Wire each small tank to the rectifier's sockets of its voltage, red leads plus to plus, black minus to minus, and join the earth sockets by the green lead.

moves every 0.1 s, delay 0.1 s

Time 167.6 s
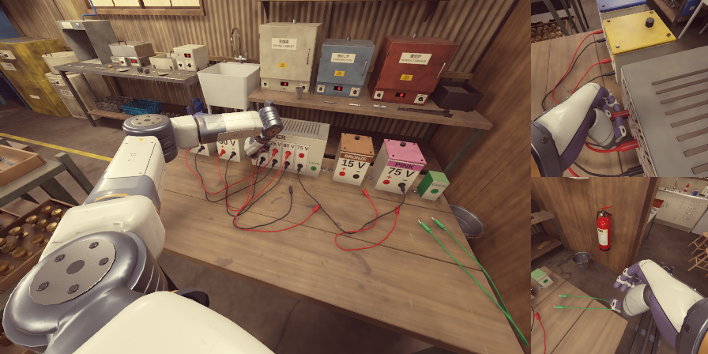C541 R631560276504586551600500491022t515529624i521565626m504565625r488566622l472568609e629539178 L497614418535585539593471478000t515464606i518443608m506455563r489457556l478458551e436558349 E539541

L505499512t507476483i506524481
L505499512
L505499511
hold
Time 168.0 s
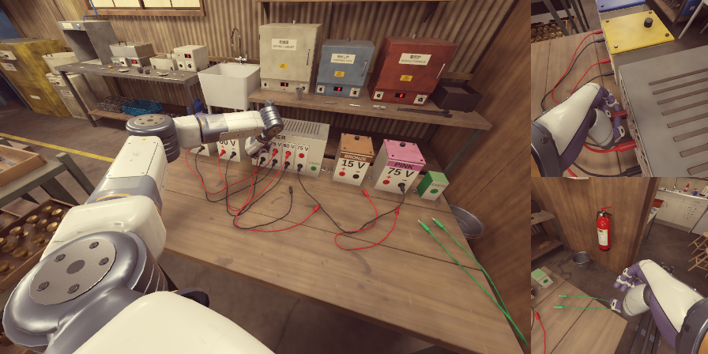C541 R631560276504586551600500491022t515529624i521565626m504565625r488566622l472568609e630540178 L498614419535585539593471478000t513464605i518443608m506455562r489457556l478458551e437558350 E539541

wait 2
L502499504
L500500499t506481489i504520487
L499500497t502493497i501508496
Lt499501500i500499500
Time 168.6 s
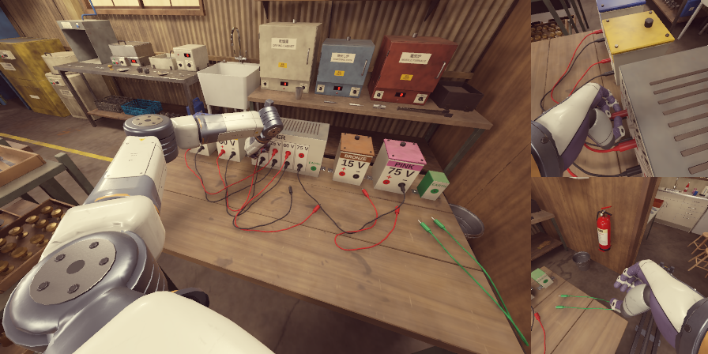C541 R631560276504586551600500491022t515529624i521565626m504565625r488566622l472568609e629539177 L497614417536584540593471478000t514464606i518443609m506455562r489457556l478458551e435558348 E539541

L500500498t499503500i500497500
L500499498t499505500i500495499
L498494495500501501500t501509501i499492499m500501505r500500503l501502504
L496487490501502501500t503505500i499493499m500501506r500501504l500501503
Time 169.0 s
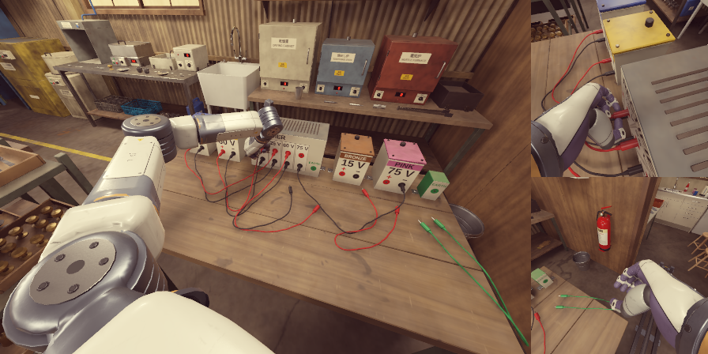C541 R631560276504586551600500491022t515529624i521565626m504565625r488566622l472568609e629539177 L497613417536585539593471477009t513470606i518437608m506455563r489457557l478459552e434558348 E539541

L501482478502505503500i499497500m500500507r501503505l501502506
L509482466503508504500t503499500m500500506r500502505
L521491457503509505500i500501500m500500505r500501505l500500503
L530502455503509505500r500499503l500500502e511497504
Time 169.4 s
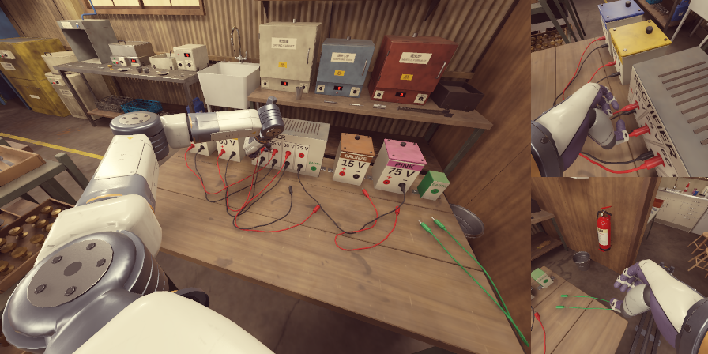C541 R631560276504586551600500491022t515529624i521565626m504565625r488566622l472568609e629539177 L500607405535585539592476468012t517472606i517434608m506456572r490460563l478461557e431556347 E539541

L537510454503509505500m500500502r500500502
L539512455503509505500l501500501
L538513456503508505500r500500501l501500501
L538513456503508505500
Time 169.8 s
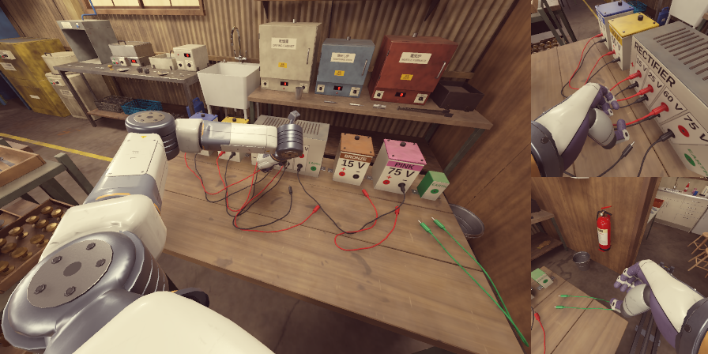C541 R631561276504586551600500491022t515529624i521565626m504565625r488566622l472568609e629539177 L514611387534586539589485456011t517472606i517434608m506456574r490460565l479461559e440557350 E539541

L538512456503509504500
L538513456503509504500e541506505
L537514457503508504500e546494504
L537515457503508505500e553485502
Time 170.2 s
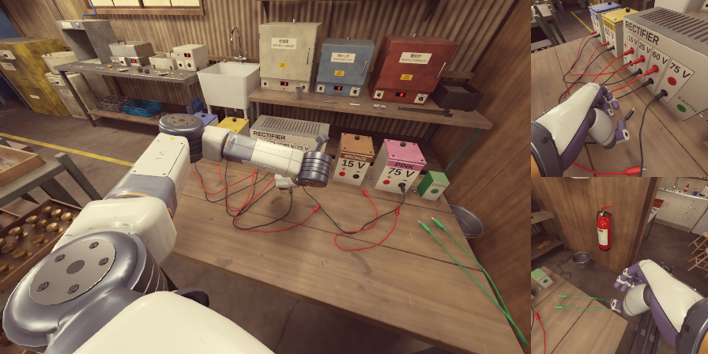C541 R631560276504586550600500491022t515529624i521565626m504565625r488566622l472568609e629539177 L529616370534586539584492446011t517472606i517434608m506456574r490460566l479461559e457558352 E539541

L534518460503508505500e556483498
L529523466502508505500e547493496
L518523479502506503500e533502495
L509521490501504502500e516510497
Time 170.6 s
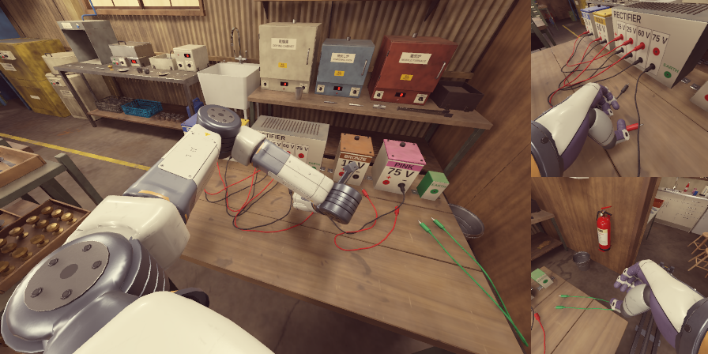C541 R631560276504586551600500491022t515529624i521565626m504565625r488566622l472568609e629539178 L540624356532586539578499437011t517472606i517434608m506456574r490460566l479461559e475555351 E539541

L502512497e505506499
Le500504500
L500501500500501500500
hold
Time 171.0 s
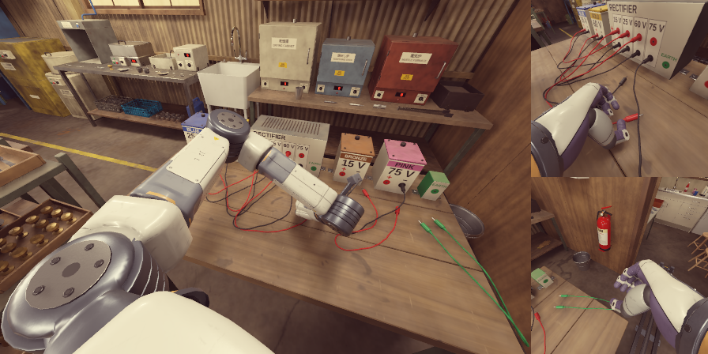C541 R631560276504586551600500491022t515529624i521565626m504565625r488566622l472568609e629539177 L541628355532586539577500436011t517472606i517434608m506456574r490460566l479461559e477557350 E539541

hold
hold
L504504505500501500500
L509508510500502500500
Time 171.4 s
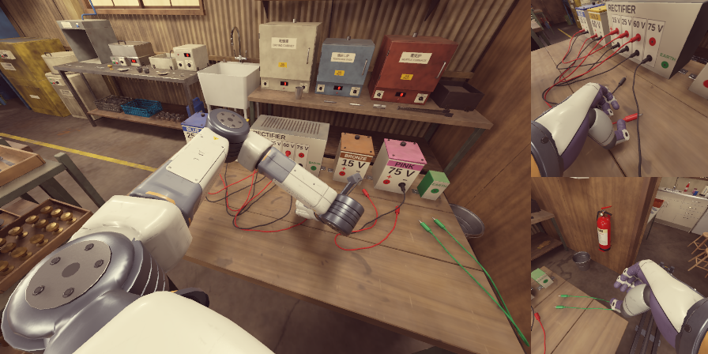C541 R631560276504586551600500491022t515529624i521565626m504565625r488566622l472568609e629539177 L542628356533586539576500435011t517472606i517434608m506456574r490460566l479461559e477557350 E539541

L510513511500502500500
L508516509500502500500
L504518505
L501516502t501495500i501505500
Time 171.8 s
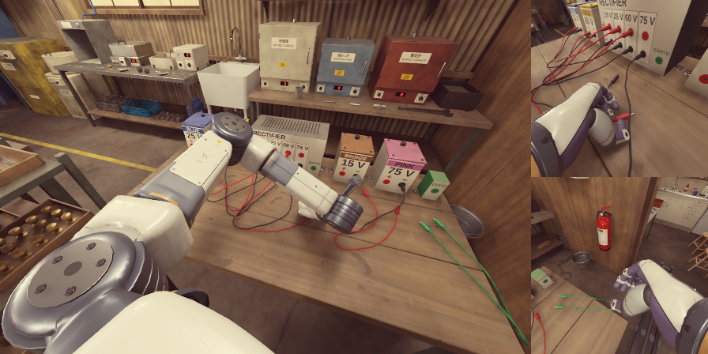C541 R631560276504586551600500491022t515529624i521565626m504565625r488566622l472568609e629539177 L545634360533586538574500433011t517472606i517434608m506456574r490460566l479461559e479560350 E539541

L500510500
L500505500t500496500i500505500
L500502500i500505500
Lt500499500i501505500
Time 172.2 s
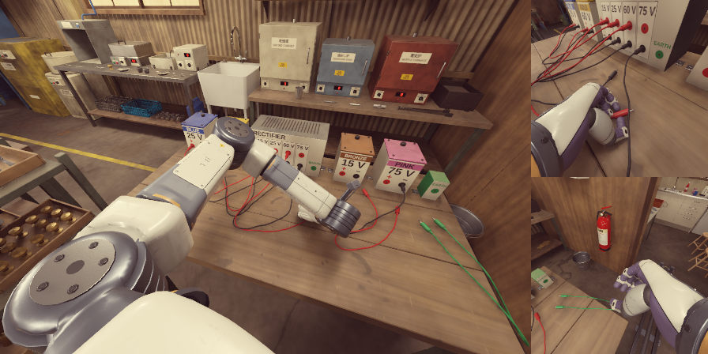C541 R631560276504586551600500491022t515529624i521565626m504565625r488566622l472568609e629539177 L545637360534586538574500433004t518467606i518440608m506456574r490460566l479461559e479562350 E539541

Lt500498500i501505500
Lt500499499i501503499
Lt500492496i501509495m500500498r500500498l500500498
L500501499t501486492i502514491m500500497r500500497
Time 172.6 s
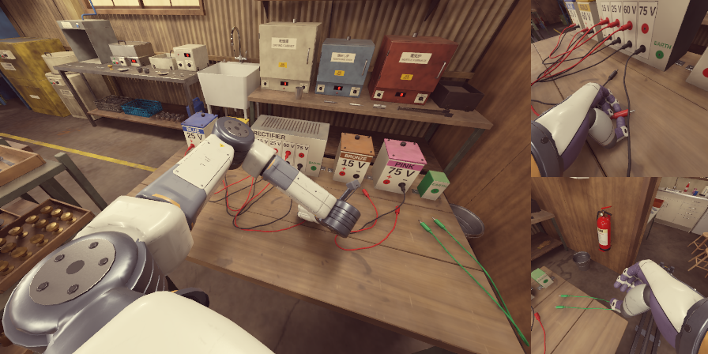C541 R631560276504586551600500491022t515529624i521565626m504565625r488566622l472568609e629539177 L545637360534586538574500433001t518466606i519443608m506456573r490460565l479461559e479562350 E539541

L496499495t501489495i502511494m500500497l501500497
L492498491t501493497i501507497m500500497r500500497
L490497489m500500497r500500497l501499498
L491497490m500500497l500500498
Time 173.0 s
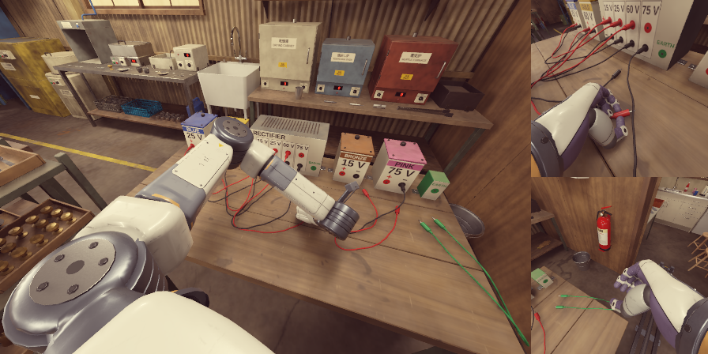C541 R631560276504586551600500491022t515529624i521565626m504565625r488566622l472568609e629539177 L542636357534586538574500433001t518466606i519444608m506456569r490460562l479460556e478561350 E539541

L494498493m500500497r500500497l500500498
hold
Lm500500497r500499497l500499498
hold
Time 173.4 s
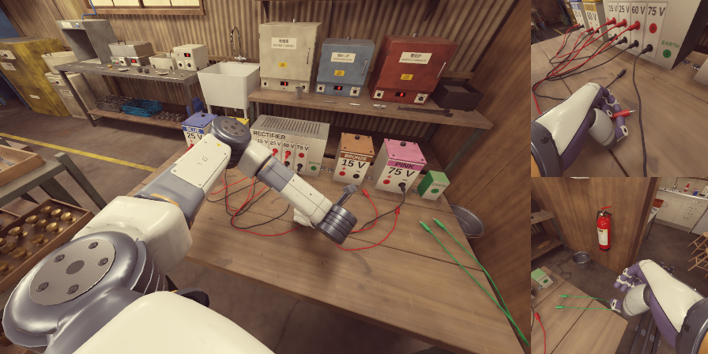C541 R631560276504586551600500491022t515529624i521565626m504565625r488566622l472568609e629539177 L541636355534586538574500433001t518466606i519444608m506456565r490459558l479460553e477561350 E539541

Lm500500497r500499498l500499498
L499497499
L498490498
L496478496499499499500m500499499r499499499l500499499
Re500500501 L494465494499498499500e494473502
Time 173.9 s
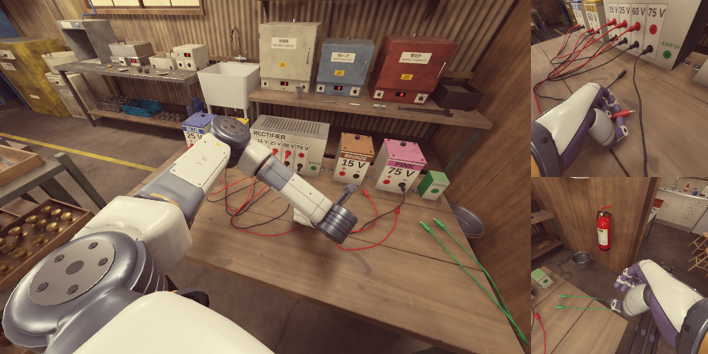C541 R631560276504586551600500491022t515529624i521565626m504565625r488566622l472568609e629539177 L540633354534586538574500433001t518466606i519444608m506456563r490459557l478459552e476559350 E539541

L497457495499496498500e497463501
L504456501498494497500e500463499
L516468512497491495500t500492496i501509495r500499499e506471497
L530485525496489494500t500493497i501507496e517486495
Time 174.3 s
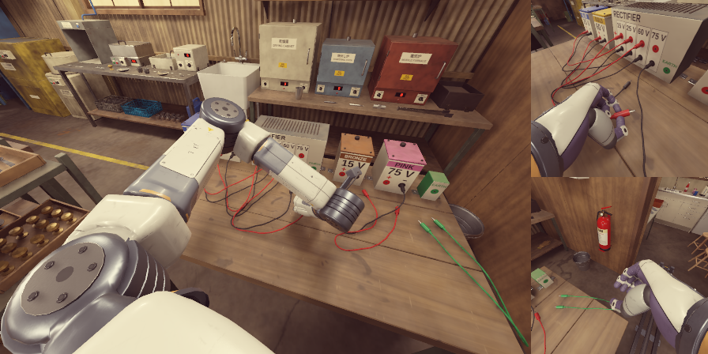C541 R631561276504586551600500491022t515529624i521565626m504565625r488566622l472568609e629540177 L540618354534586538578496438001t518466606i519444608m506455562r490458556l478458551e476547350 E539541

L539499534495487493500e525500494
L542506537495486492500
L542507538496486492500t502491496i502509495
L541508537496486492500t502489495i502511494
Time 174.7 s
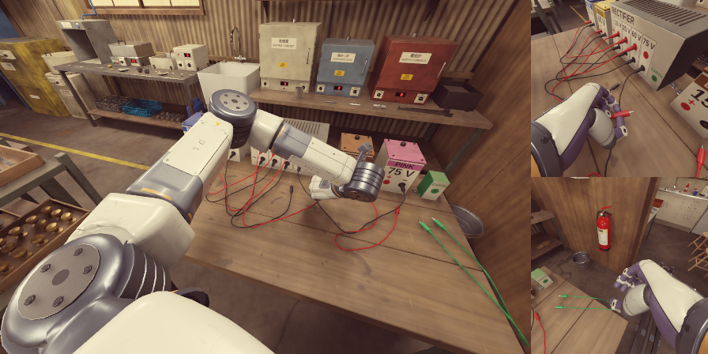C541 R631560276504586550600500491022t515529624i521565626m504565625r488566622l472568609e629539177 L555617367536585539587484454001t517466606i519444608m506455562r490457556l478458551e486548348 E539541

L538511534496487492500t502488494i503512493
L534517530496488492500t502486493i503513492
L525522522497491494500t502485491i503514491
L513522512499494496500
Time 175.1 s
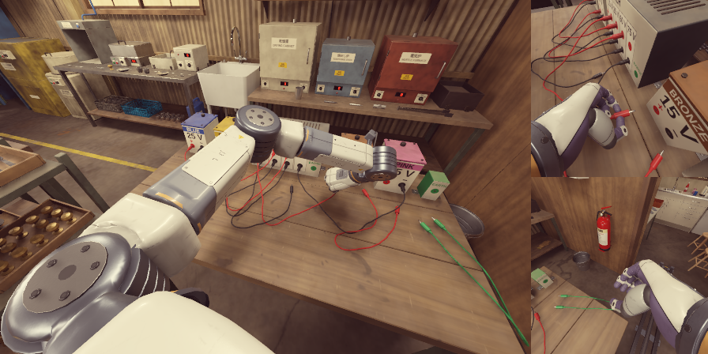C541 R631560276504586551600500491022t515529624i521565626m504565625r488566622l472568609e629539177 L570622380537584540592473471001t517466606i519444608m506455562r490457556l478458551e499556343 E539541

L504516504
L500508501t502487493i503513492
L500503500500500500500t501491496i501509495
Lt501494497i502507497
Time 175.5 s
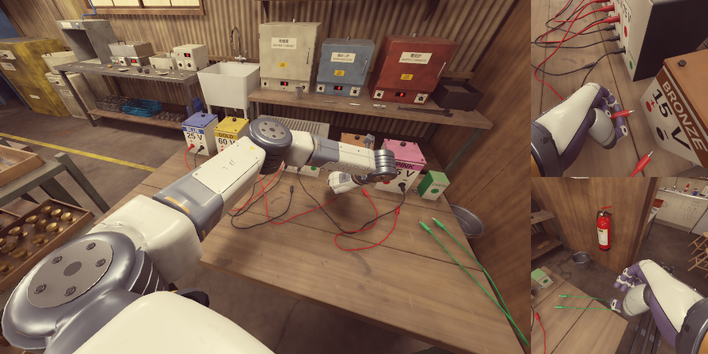C541 R631560276504586551600500491022t515529624i521565626m504565625r488566622l472568609e629540177 L572627382538583541592471475001t518466606i519444608m506455562r490457556l478458551e501559341 E539541

hold
Lt501493497
hold
hold
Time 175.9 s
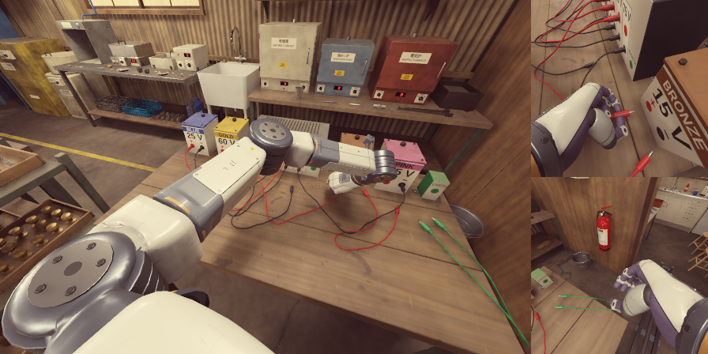C541 R631560276504586551600500491022t515529624i521565626m504565625r488566622l472568609e629540177 L572627382538583541592471475001t518466606i520444608m506455562r490457556l478458551e501559341 E539541

L502499507498500500500
L504499514497499501500
L505499516
L504500514
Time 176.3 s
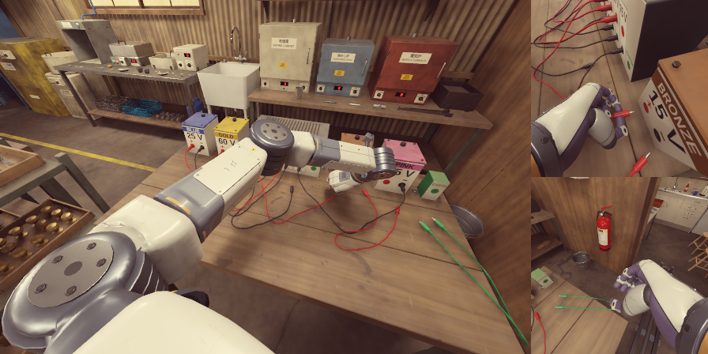C541 R631560276504586551600500491022t515529624i521565626m504565625r488566622l472568609e629540177 L573627385537584539593471476001t518466606i520444608m506455562r490457556l478458551e504560340 E539541

L503499511
L503500509
L502500506
L502500504t501491496i500509495
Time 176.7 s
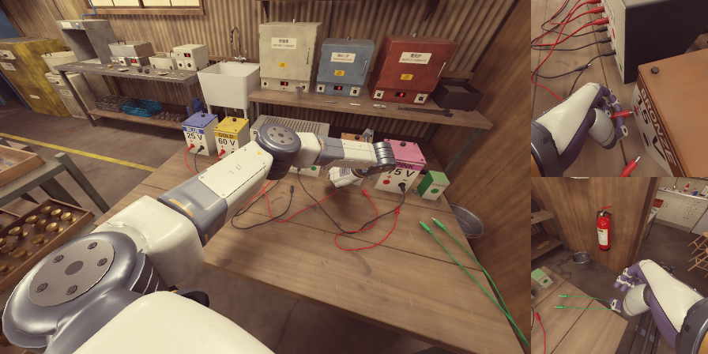C541 R631560276504586551600500491022t515529624i521565626m504565625r488566622l472568609e629540177 L574627389537585539593471476001t517466606i520444609m506455562r490457556l478458551e506560338 E539541

L502500503t501490495i500510494
Lt501488494i501512493
Lt502487493i503513492
L500500502t502485492i502515491
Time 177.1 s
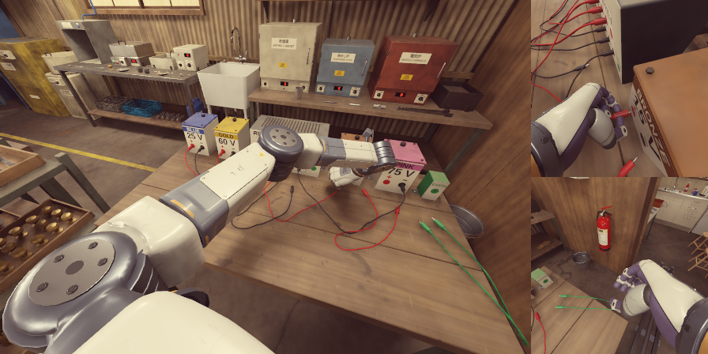C541 R631560276504586551600500491022t515529624i521565626m504565625r488566622l472568609e629540178 L575627390536585539593471477001t517465606i522443609m506455562r490457556l478458551e507561338 E539541

Lt503484492i500516489
Lt503486493i502514491
Lt503491496i502510494
Lt503492496i502509495
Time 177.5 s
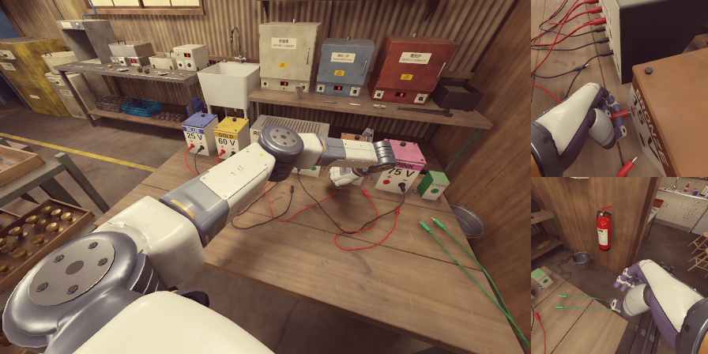C541 R631560276504586551600500491022t515529624i521565626m504565625r488566622l472568609e629540177 L575627390537584539593471476001t516465606i519444609m506455562r490457556l478458551e506561338 E539541

L501500503499500500500t503488494i502513492
L502499505498500501500t503483490i503517488m500500501
L503499507498500501500t504480488i504520486
L504499508t505478486i504522483
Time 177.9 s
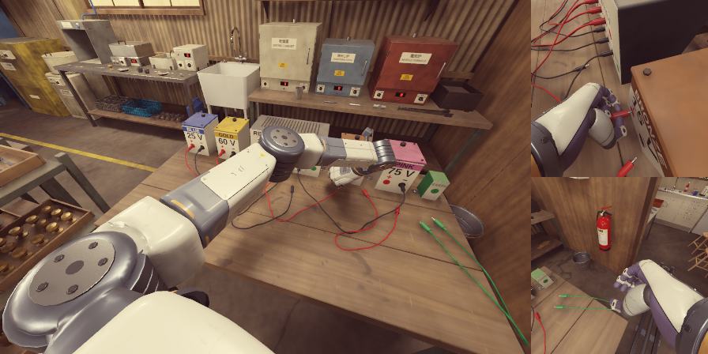C541 R631560276504586551600500491022t515529624i521565626m504565625r488566622l472568609e629540178 L575627391536585538593471477001t516465606i519443609m506455563r490457556l478458551e508561337 E539541

L504500509t505476484i505524481
L504500511t506475483i506525480m500500499
L504499512
L504499511
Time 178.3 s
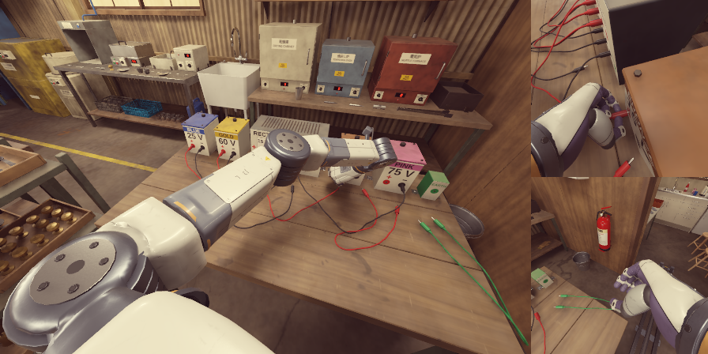C541 R631560276504586551600500491022t515529624i521565626m504565625r488566622l472568609e630540178 L576627393536586537593471477000t514464605i518443609m506455563r490457556l478458551e511562335 E539541

L503498511
L503498511
hold
hold
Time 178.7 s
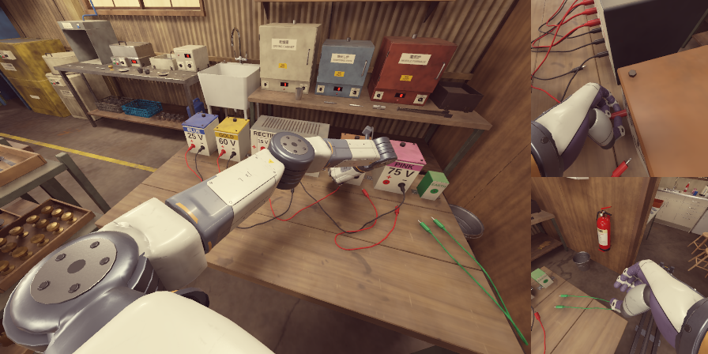C541 R631560276505586551600500491022t515529624i521565626m504565625r488566622l472568609e630540178 L577627394536586537593471477000t513463605i518442609m506455562r490457556l478458551e512563335 E539541

hold
L501499504
L499499499t506482489i505521486
L499500497t502493497i502508496
L499499497t499501499i500499500
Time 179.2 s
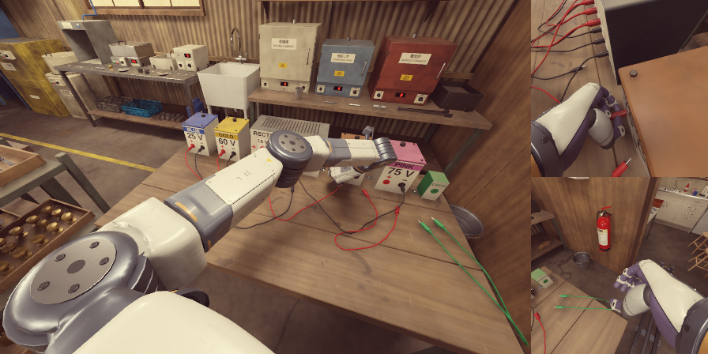C541 R631560276504586551600500491022t515529624i521565626m504565625r488566622l472568609e629540177 L576627393536585538593471477000t514464605i518443609m506455562r490457556l478458551e510562336 E539541

Lt499503499i500497500
L500499498t499504499i499495500
L497495496t501508501i499491499m500501505r500501504l500502504
L493489494500500501500t503505501m500501506r500501503l500501503
